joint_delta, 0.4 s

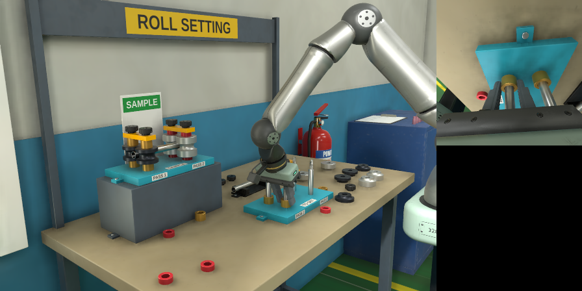R joints 68 35 20 111 -36 59 -25, 239 -379 895, -43 0 -91, 1 -100 0, 29. Torso joints 519. Base. Camera 1135 193 1272, -72 -66 -20, -67 74 -3

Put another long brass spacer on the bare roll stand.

R499503498501498496502490 B500500500
